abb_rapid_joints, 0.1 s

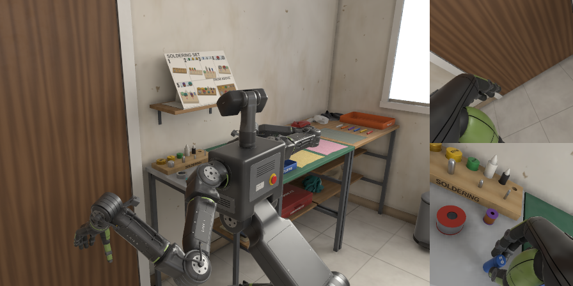R joints 108 97 -102 136 -114 64 -120, 378 -340 54, 8 18 -98, 98 -21 4, 11, tips 15 32 125, 24 59 125, 7 57 125, -10 41 61, -21 40 55. L joints -48 42 94 114 90 -98 -24, 156 569 65, 0 0 -100, -100 0 0, 96, tips 15 12 123, 21 -106 124, 4 -106 125, -13 -107 122, -28 -104 102. Torso joints 261. Base. Camera -716 1004 711, 63 -71 -31, -75 -67 0
T_ROB_R: MoveAbsJ [107.8,97.2,-102.0,136.2,-113.8,64.2,-120.1], vmax, fine, tool0;
T_ROB_R: g_MoveTo 11.4;
T_ROB_R: Set_thumb [15.1,31.7,124.7];
T_ROB_R: Set_index [23.7,58.7,125.4];
T_ROB_R: Set_middle [6.6,57.5,125.2];
T_ROB_R: Set_ring [-9.7,41.0,60.9];
T_ROB_R: Set_little [-21.3,40.2,55.2];
T_ROB_L: MoveAbsJ [-48.2,42.2,94.3,113.8,89.8,-98.3,-24.2], vmax, fine, tool0;
T_ROB_L: g_MoveTo 96.0;
T_ROB_L: Set_thumb [15.0,12.0,123.1];
T_ROB_L: Set_index [21.1,-105.6,124.2];
T_ROB_L: Set_middle [4.0,-106.2,125.3];
T_ROB_L: Set_ring [-12.6,-106.9,121.5];
T_ROB_L: Set_little [-28.1,-104.4,102.2];
Set_torso [260.8];
Set_base [0.0,0.0,0.0];

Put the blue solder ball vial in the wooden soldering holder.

T_ROB_R: MoveAbsJ [108.9,95.6,-99.7,134.5,-111.3,66.1,-120.8], vmax, fine, tool0;
T_ROB_R: g_MoveTo 0.0;
T_ROB_R: Set_thumb [15.9,37.2,122.8];
T_ROB_R: Set_index [22.9,56.2,124.8];
T_ROB_R: Set_middle [5.8,54.4,124.2];
T_ROB_R: Set_ring [-9.8,41.2,61.4];
T_ROB_R: Set_little [-21.0,40.2,55.2];
